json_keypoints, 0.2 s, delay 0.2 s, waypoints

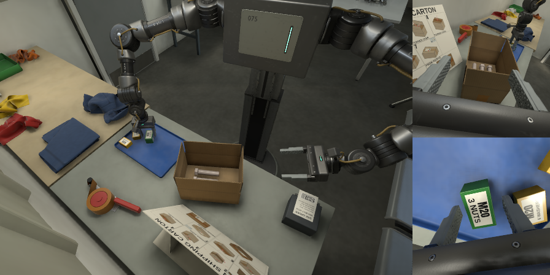R 402 -505 48, -1 0 -100, 44 -90 -1, 62. L 502 192 321, 25 -93 -26, -97 -26 0, 90. Base. Camera 945 132 941, -56 -29 -78, -41 91 -4
{"right": {"points": [402.4, -505.1, 168.3, 383.7, -467.7, 48.5, 419.8, -541.7, 48.1]}, "left": {"points": [471.6, 303.4, 351.7, 449.0, 177.3, 320.7, 554.7, 205.8, 320.8]}, "base": [0.0, 0.0, 0.000]}

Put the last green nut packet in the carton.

{"right": {"points": [400.4, -505.0, 152.2, 382.4, -467.6, 32.3, 418.7, -541.6, 32.1]}, "left": {"points": [472.3, 303.0, 352.5, 449.1, 177.0, 321.0, 554.9, 205.0, 321.4]}}
